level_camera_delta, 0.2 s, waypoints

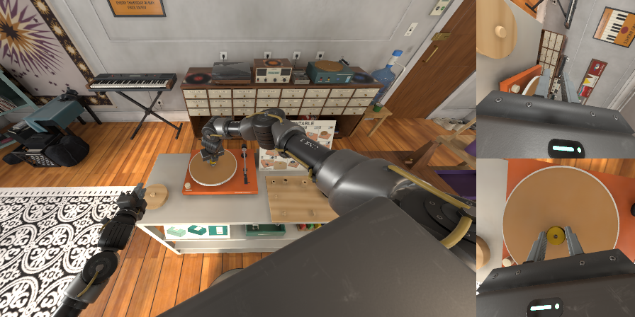R -142 661 569, -15 93 32, 91 0 42, 36. L -405 584 343, -13 25 96, -4 -97 25, 22. Base. Head -24 49. Camera 790, 0 75 66, 100 0 0

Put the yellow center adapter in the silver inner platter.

R500506499500500500464 L500500500 B500500500
